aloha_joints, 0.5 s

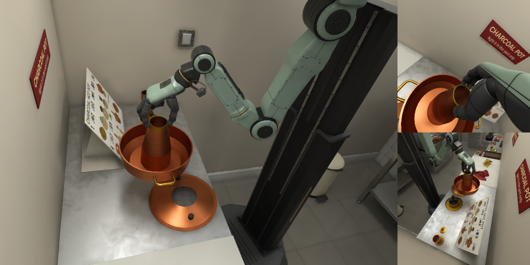R joints 25 6 132 3 -101 -3, 509 -163 341, 0 0 -100, 94 -34 0, 57, tips 20 18 149, 31 94 151, 8 95 150, -14 51 68. Torso joints 829. Camera 824 536 942, -44 -63 -63, -87 47 14
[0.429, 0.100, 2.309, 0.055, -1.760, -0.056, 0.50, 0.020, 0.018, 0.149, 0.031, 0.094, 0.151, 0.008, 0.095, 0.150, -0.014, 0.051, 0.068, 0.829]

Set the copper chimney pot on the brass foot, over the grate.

[0.758, 0.083, 2.375, 0.253, -1.845, -0.268, 0.37, 0.022, 0.052, 0.141, 0.029, 0.076, 0.148, 0.008, 0.078, 0.146, -0.013, 0.051, 0.068, 0.829]
